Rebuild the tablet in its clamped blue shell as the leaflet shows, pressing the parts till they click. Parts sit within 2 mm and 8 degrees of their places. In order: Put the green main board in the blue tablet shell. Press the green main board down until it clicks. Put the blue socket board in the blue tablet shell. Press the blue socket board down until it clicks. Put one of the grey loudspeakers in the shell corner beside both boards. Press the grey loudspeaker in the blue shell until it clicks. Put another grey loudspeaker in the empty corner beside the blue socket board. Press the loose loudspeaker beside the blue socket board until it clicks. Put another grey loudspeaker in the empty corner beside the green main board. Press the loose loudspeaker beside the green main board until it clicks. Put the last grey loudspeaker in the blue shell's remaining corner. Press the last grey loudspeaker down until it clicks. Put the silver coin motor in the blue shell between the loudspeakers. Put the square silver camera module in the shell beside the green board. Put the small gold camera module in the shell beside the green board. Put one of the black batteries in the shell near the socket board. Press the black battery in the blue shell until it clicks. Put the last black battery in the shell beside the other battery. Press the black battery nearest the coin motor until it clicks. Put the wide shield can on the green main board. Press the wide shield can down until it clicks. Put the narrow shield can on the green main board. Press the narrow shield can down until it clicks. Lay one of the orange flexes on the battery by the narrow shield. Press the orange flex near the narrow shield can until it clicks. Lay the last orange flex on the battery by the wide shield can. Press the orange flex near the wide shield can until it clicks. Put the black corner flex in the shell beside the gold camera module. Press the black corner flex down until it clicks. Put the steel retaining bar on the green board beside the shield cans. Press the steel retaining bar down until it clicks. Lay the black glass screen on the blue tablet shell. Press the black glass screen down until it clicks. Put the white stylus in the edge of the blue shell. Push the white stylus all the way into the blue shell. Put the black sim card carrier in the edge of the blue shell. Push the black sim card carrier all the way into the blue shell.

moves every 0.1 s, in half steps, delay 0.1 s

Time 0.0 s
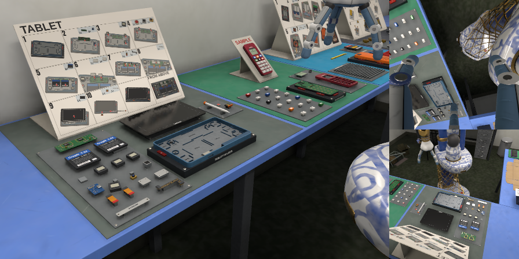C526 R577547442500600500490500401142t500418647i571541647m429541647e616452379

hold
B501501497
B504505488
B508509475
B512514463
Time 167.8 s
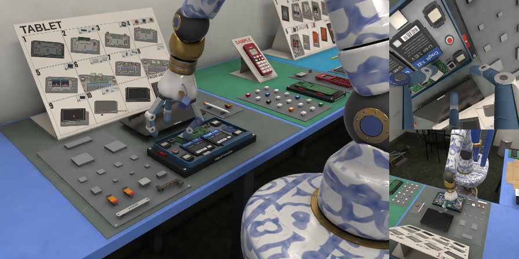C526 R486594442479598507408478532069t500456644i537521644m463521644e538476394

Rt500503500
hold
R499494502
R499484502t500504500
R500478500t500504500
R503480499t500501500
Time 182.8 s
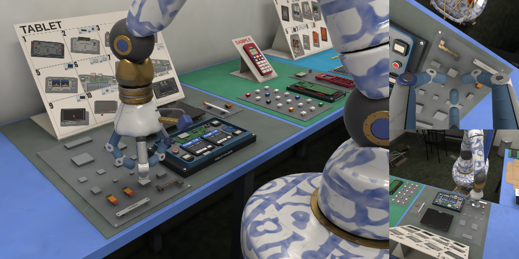C526 R475595399500600500427500432030t500476632i520512632m480512632e531475383

R502524501502498501500
R501528503
R502526501
R500524500
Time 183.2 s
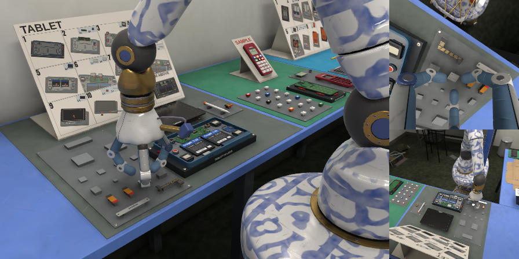C526 R475601400500600501427500431031t500476632i520512633m479512632e528477384

R500518500
R500510500
hold
hold
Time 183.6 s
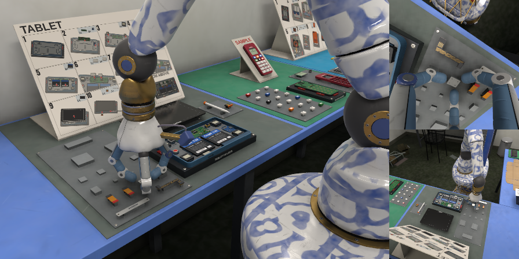C526 R475603400500600501427500431031t500476632i520512633m479512632e526478385

Rt500503500i498499500m502499500
Rt500505500i496497500m507496500
Rt500505500m509495500
Rt500504500i496497500m504498500
Rt500503500i496498500m504498500
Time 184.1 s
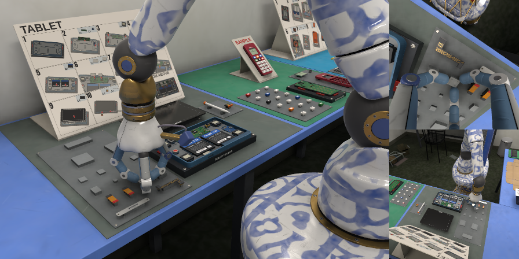C526 R475603400500600501427500431020t500481632i517509633m486508632e526478385

Rt500503500i495498500
Rt500499500i499500500m500499500
Rt500500499i497499498m503498498
hold
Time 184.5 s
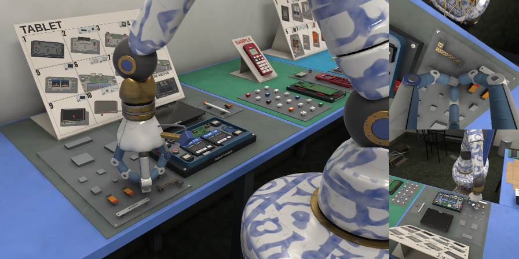C526 R475603400500600501427500431019t500482632i515508633m486508633e526478385

hold
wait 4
R500492500
R500480500
R502464501
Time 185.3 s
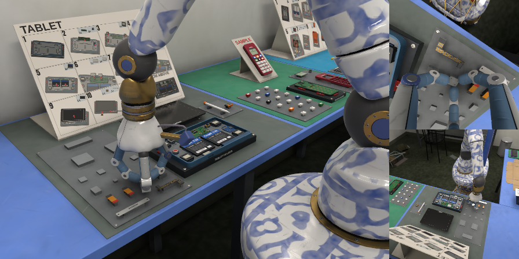C526 R475602400500600501427500431018t500482632i515508633m486507633e527477384

R502454505
R509458518499500502500
R519470537500502504500
R533486562501502507500
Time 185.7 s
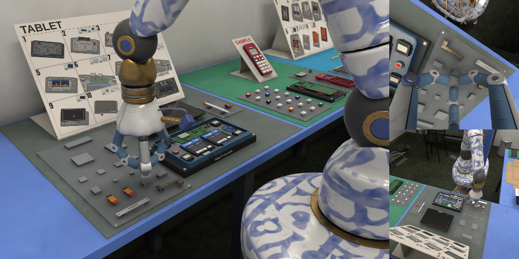C526 R477594402498600500427499431018t500482632i515508633m486507633e534474383

R542494583503502508500
R551500601502502510500
R556500608502502513500
R557500611502502513500
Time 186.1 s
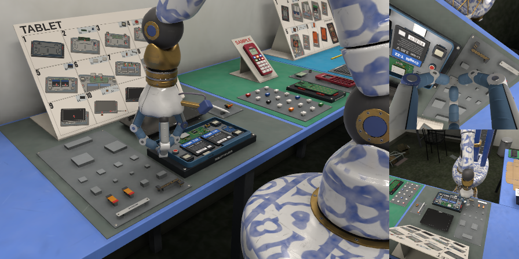C526 R486593420492600501426495433018t500482632i515508633m486507633e541473389

R555498606503502511500
R547500595503502511500
R540500580504502509500
R532502560503502506500
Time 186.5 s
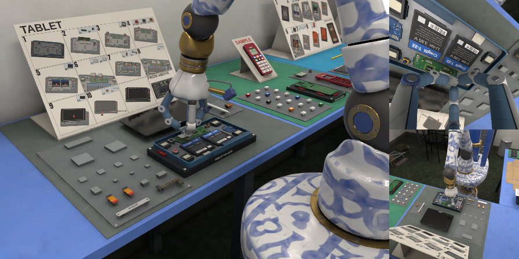C526 R496593441483599503426489433018t500482632i515508633m486507633e548474397

R522504543502502505500
R512510524
R504516509
hold
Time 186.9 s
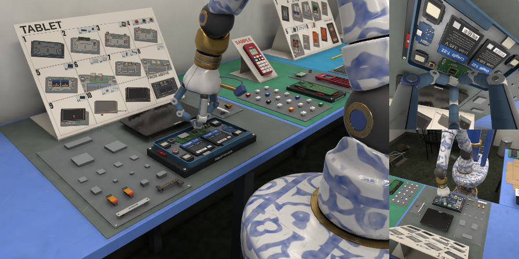C526 R500594448480598504426488434018t500482632i515508633m486507633e549475401

R500504500
hold
hold
R499508497506502497500
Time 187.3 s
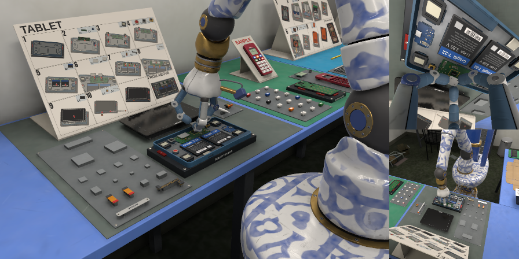C526 R500596448481598504426488434018t500482632i515508633m486507633e549476402

R500514496512504495500
R500516496511502497500
R501512498i498499499
R500508500i499500500m501500500
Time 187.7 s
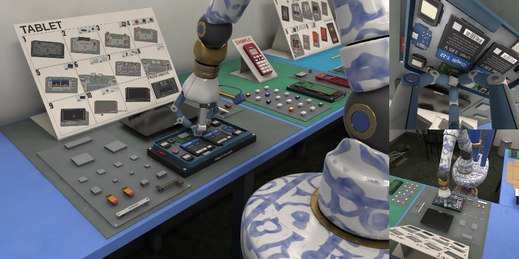C526 R500598448483598510425494434018t500482632i515508633m486507633e546476400

Rt500499500i501500500m499500500
Rt500498500i501501500m499501500
Rt500497500i502501500m498501500
Rt500496500i504503500m495503500
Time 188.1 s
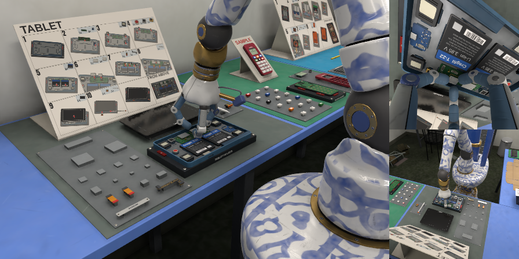C526 R500599448483598510425494434021t500480632i516509633m485508633e546476400

Rm495503500
hold
hold
Rt500500501
hold
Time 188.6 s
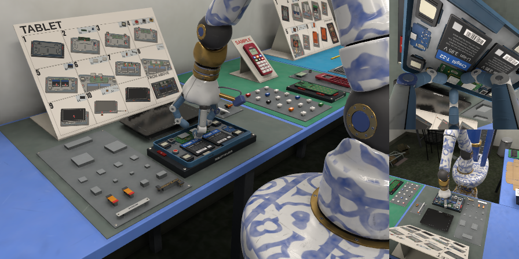C526 R500599448483598510425494434029t500477633i520511633m480511633e546476400

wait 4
R500496500
R500490500
R500484500
R499478497
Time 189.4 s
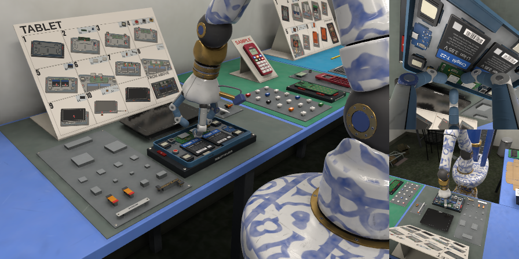C526 R500597448483598510425494434029t500477633i520511633m480511633e547476399

R496476495496500500500
R492478494491500500500t500498500i502501500m498502500
R489480492487498500500t500492500i507504500m493505500
R483484489482498500500t500488503i512507505m489507505
